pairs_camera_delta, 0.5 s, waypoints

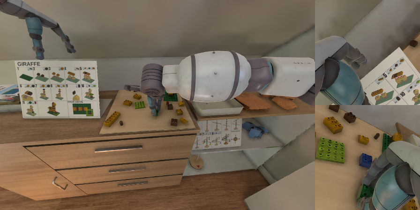R -13 28 573, 0 81 59, 20 -58 79, 26, tips 22 34 153, 30 79 155, 6 81 154. L -437 -232 457, 0 80 59, -20 58 -79, 119, tips 21 14 152, 30 -130 154, 6 -130 154. Base. Camera 1252, 0 -80 -59

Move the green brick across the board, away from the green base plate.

R: position x=-1 y=+5 z=+3 grip=-15 thumb thumb_x=+4 thumb_y=+29 thumb_z=-9 index index_x=-1 index_y=-21 index_z=-7 middle middle_x=+0 middle_y=-10 middle_z=-4 | L: position x=+0 y=+0 z=+0 | base forward=+0 left=+0 turn_left=+0.0
